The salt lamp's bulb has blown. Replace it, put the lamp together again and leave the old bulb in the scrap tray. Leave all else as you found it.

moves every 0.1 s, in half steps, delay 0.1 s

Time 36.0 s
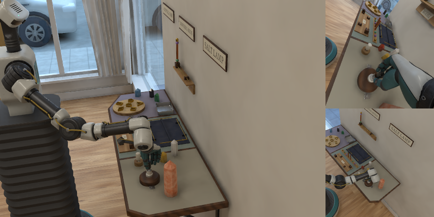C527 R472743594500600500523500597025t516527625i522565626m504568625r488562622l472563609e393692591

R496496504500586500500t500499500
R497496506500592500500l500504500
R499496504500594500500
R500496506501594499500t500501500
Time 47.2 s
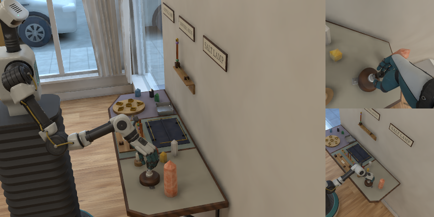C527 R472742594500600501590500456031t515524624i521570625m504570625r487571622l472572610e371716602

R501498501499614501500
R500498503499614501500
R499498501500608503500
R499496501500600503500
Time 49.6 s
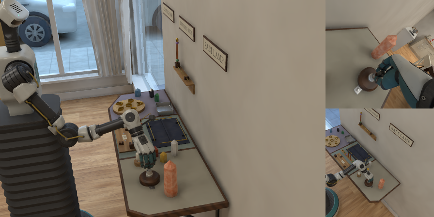C527 R472742594500600500566500425014t516534623i522562625m504564625r487559622l472561609e379713616

R496496501501386499500
R497494500501386499500t502522491i498486495m500491497r500498500l500498500
R497494500501390499500
R499494501500396500500
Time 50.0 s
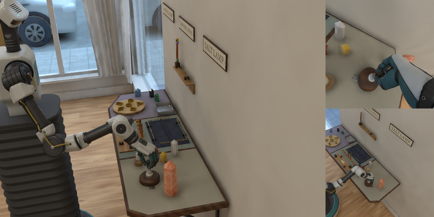C527 R471742594500600499600500498013t516535623i521562625m503563625r487558622l472560609e370714596

R499496501501402501500
R499496499503406500500t501521492
R499496499503406500500t501520492m501492497
R499496499501406501500t501519493
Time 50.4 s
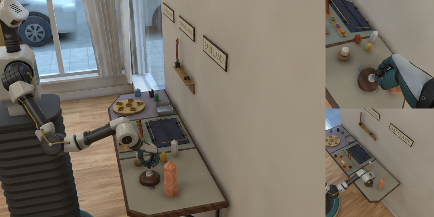C527 R471742594500600499577500564013t516535623i520562625m503563625r487557622l472559609e374706584

R500494500501412501500t501518494i500487496
R500496500501420499500t501517494m501493497
R499494501501436499500t501517494i500488496
R497494503500462500500t501516495i499489497m501494498
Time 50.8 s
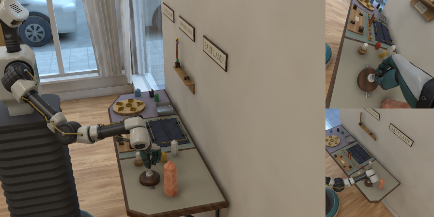C527 R471742593500600500526500597013t516534623i521561625m503563625r488557622l472559609e390694589

R497492503500478500500t500515495i499490497
R497490503500480500500
R497484503500480500500t501513496i499491497
R496474504499484501500t501512496
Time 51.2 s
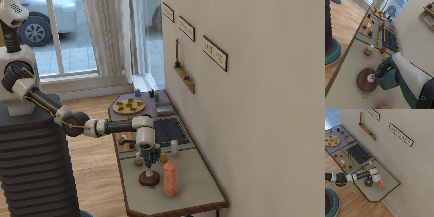C527 R471741593500600501507499600014t515534623i521561625m503563626r487557622l472559609e398687593

R496470501497490500500t501509498i500493498m501495498
R494468500t500507498i500495498m501496498
R494472500
R496482501t501507498
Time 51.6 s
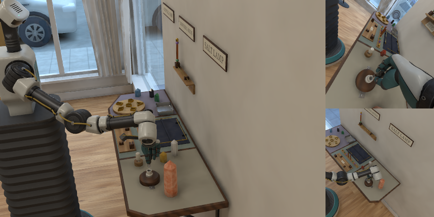C527 R472735593500600500500500600015t515533624i522561625m504563625r487557622l472559609e400684594

R496490501t501509498
Rt501511497i499494499
Rt501512496i499494498
hold
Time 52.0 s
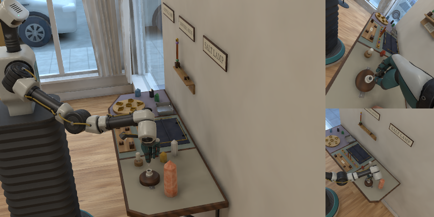C527 R471734593500600500500500600015t515533624i521561625m504563625r487557622l472559609e400684594

Rt501510497
Rm500495498
Rt502511497i499492498
R494494503
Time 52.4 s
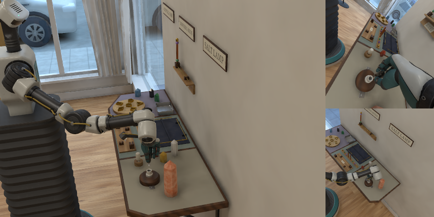C527 R471734593500600500500500600014t515533624i521562625m504563625r487557622l472559609e400684594

hold
hold
hold
R499490507504508501500
R502484513507518504500t501510497i500493498m501496499
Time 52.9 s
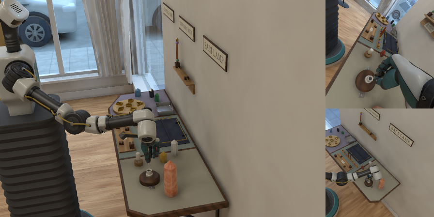C527 R471734593500600500500500600014t515533624i521562625m503563625r488557622l472559609e400684594

R505474518510532507500
R507466524511544508500t501509497
R510462530514552508500i499494498
R512466537519556510500
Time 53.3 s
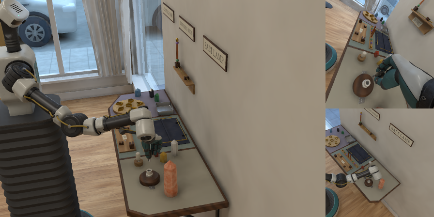C527 R473730597496600507522494597014t515533624i522561625m504563626r488557622l472559609e396687591

R516476546519560512500t501510497i499493498
R522486555519562512500t501513496i499492497m500495498
R524496562519564512500t502516495i499490497m500494498
R524500565520564511500
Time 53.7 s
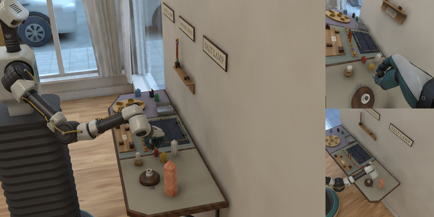C527 R477725607494597522562487578014t515533624i521561625m504563625r488557622l472559609e390694588

R525502566520564511500
R525502563519562512500t502514495
R524502565519562512500
R524504568519564512500t501512496i500491497m501495498
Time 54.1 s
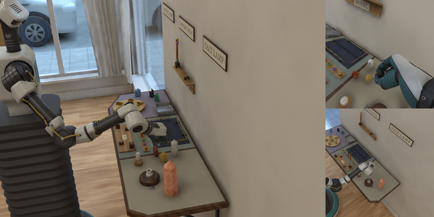C527 R483726620499593537591485540014t516534624i521562626m503563626r487557622l472559609e384704595

R524504568519564512500
R522502566519562512500t501511496i500492497
R519502561517558511500i499492497
R518502553514552508500t501512496
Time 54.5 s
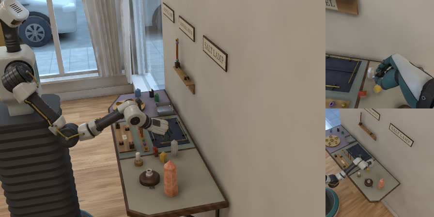C527 R488727635510587548599492493014t516534624i522561625m504563626r487557622l472559609e382711613

R513500541510540507500t501515495i499491497
R509500528506526506500t501511497i499493498
R503498514503512503500t501512497
hold
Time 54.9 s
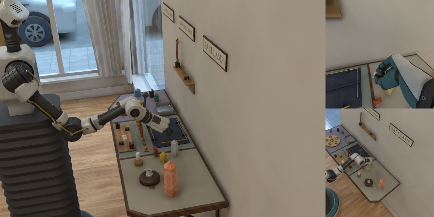C527 R492727644520584550593499464014t515533623i521561625m504563625r487557622l472559609e382711626

hold
R497496500500500500500
Rt501509497i499493498m500496499 B500501501
R497496503 B501506508
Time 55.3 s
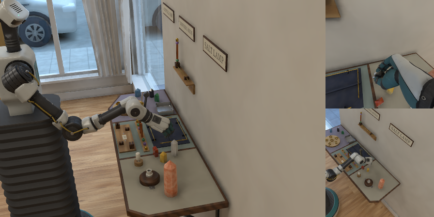C527 R492728644520584551593500462014t515534624i521561625m504563625r487557622l472559609e382711627

Rt501508498i500494498 B503516522
B505527538
B507537552
Rm501497499 B508544561
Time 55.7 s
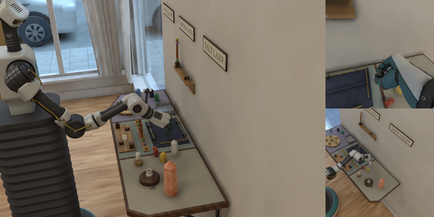C527 R493728660517583552595500468015t515533624i521561625m504563626r487557622l472559609e384711638

Rt501508498i499495499 B509549566
B508550569
Rt501507498m500497499 B508548568
Ri499495498 B507544562
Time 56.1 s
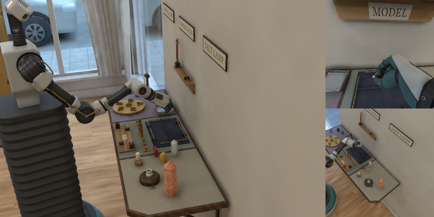C527 R489728717506584554599500488015t516533624i521561626m504563626r488557622l472559609e387711672

Rt501506498i500496498 B506537551
Rm500498499 B504527538
B503516523
Rt501509497i499494498m500497498
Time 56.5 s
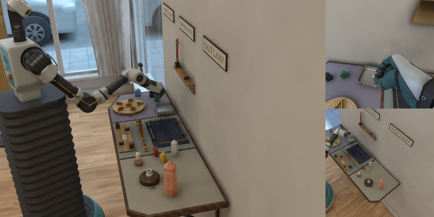C527 R477727760498584554600500504015t516533624i521561625m504563626r487557622l472559609e383711699

Rt501512496i499493498m500496498
Rt501513496i499492498
Rt501514495i499491497m501495498
Rm501495499
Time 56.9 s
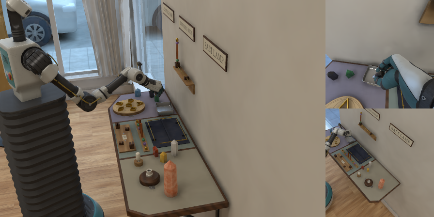C527 R476728762497584555600500505014t516534623i521561625m503563625r487557622l472559609e383711701

Rt501513496
hold
hold
hold
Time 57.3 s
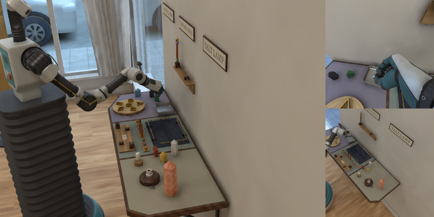C527 R476727763497584554600500505014t516534623i521561625m504563626r487557622l472559609e383711702

R506508506
R516522515t501512496i500492498
R529538525
R537552531t501511497i499493498
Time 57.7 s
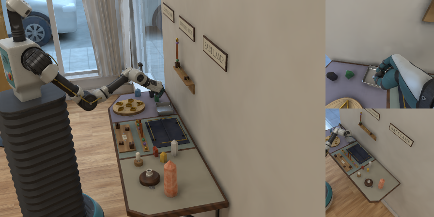C527 R478730764497584554600500505014t516534624i521561625m504563626r488557622l472559609e384710703

R541562532
R537564528t501513496i499492497
R523558517t501515495i500491497m500495498
R507552507
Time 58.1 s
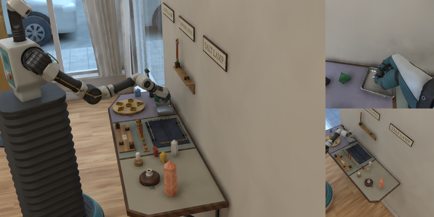C527 R486743771496584554600501505014t516533624i521561625m504563626r487557622l472559609e390702708

R499538501t501514495
R494526500t501508497i499495498m501496498
R497512500t500503499i499498499m500499499
R497506500t500499500i500501500m500501500r500501500l500501500
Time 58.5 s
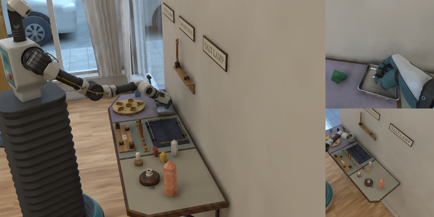C527 R488752772497584555600500505014t516534623i522561625m503563626r488557622l472559609e392700710

Rt500497500i500503500m500503500r500504500l500504500
R497498500t500495500i500505500m500505500r500506500l500506500
Rt500486500i500514500m500512499r500519500l499513501
Rt500488501i500511501m500510500r500516500l499513501
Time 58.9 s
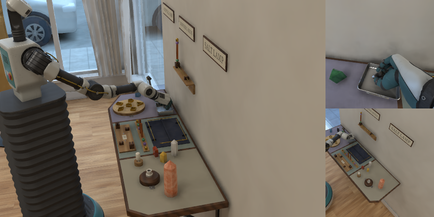C527 R488754772497584555600500505020t516530624i521564625m503566626r487560622l472562609e392699711

Ri500507500r500510499l500512500
Rm501501500r500503499l501506500
Rr500501500
Rl501501500
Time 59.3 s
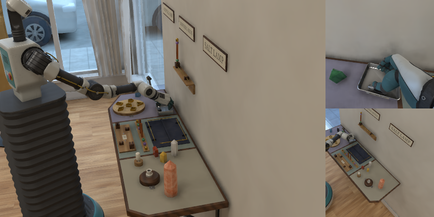C527 R488754772497584554600500505042t515518624i521575625m504576625r487575621l472577609e392699711

hold
R496494499
R496484496
R497472492
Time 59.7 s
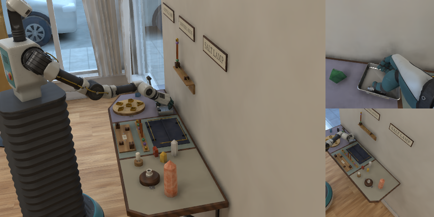C527 R488754772497584555600500505042t515518625i521575625m504575625r487576622l472578609e392699711

R497454486
R493442482
R481432482
R469428483
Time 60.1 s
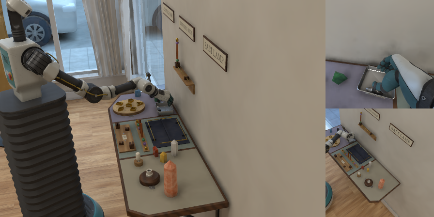C527 R487746769497584554600500505042t515518625i521575625m504575625r487576622l472578609e391703707

R460428484
R462436485
R470450491
R480466495
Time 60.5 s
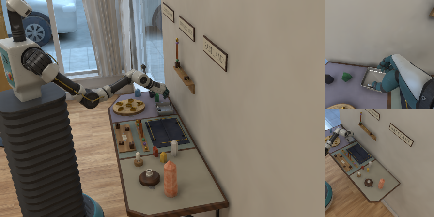C527 R481732765498584554600500505042t515518625i521575625m504575625r487576622l472578609e386709703

R489482497
hold
hold
hold
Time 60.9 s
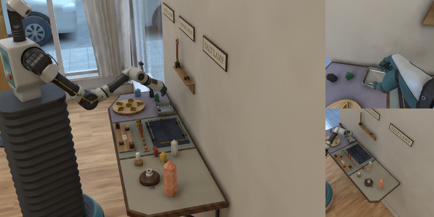C527 R478728764497584554600500505042t515518625i521575625m504575625r487576622l472578609e385709703

hold
hold
R499496501
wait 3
B500498497
B498492489
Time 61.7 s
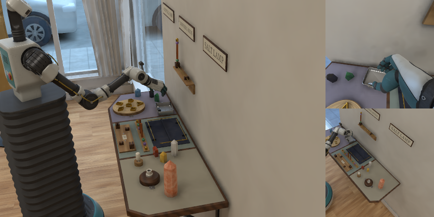C527 R479728764497584554600500505042t515518625i521575625m504575625r487576622l472578609e385709703

B496483477
B494474465
B493467455
B491462448
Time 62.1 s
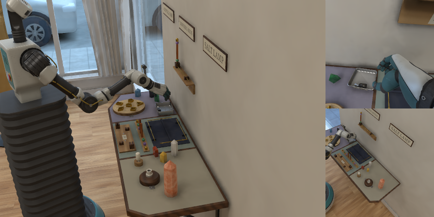C527 R485728743502584554600500497042t515518625i521575625m504575625r487576622l472578609e387709692

B489458443
B489457441
B489457441
B490460444
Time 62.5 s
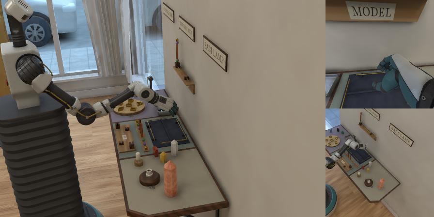C527 R496728693511584554598500479042t515518625i521575625m504575625r487576622l472578609e390709661

B491464449
B492469457
B494476468
B497485479
